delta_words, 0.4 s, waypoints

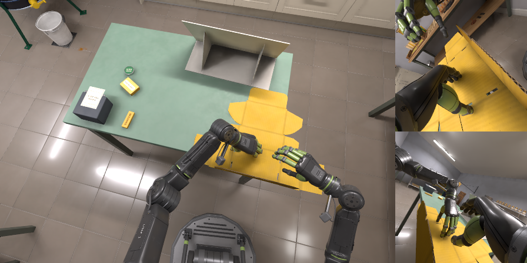R 268 780 150, -59 70 40, -50 -71 50, 73, tips 12 4 124, 21 92 125, 4 91 125, -12 92 122, -28 93 108. L 157 892 225, 3 100 7, -96 1 27, 81, tips 15 1 125, 20 -95 126, 4 -94 125, -13 -95 122, -28 -95 107. Base. Camera 909, -4 94 34, 100 4 0

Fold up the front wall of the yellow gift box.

R right 79 up 8 away 37 tipnear 30 cw 4 tipleft 30 open 2t503498501m500499500r500500500l500500500 L left 3 down 2 near 3 tipnear 1 close 13t501490501i501504500m500503500r500500500l500500500 B500500500
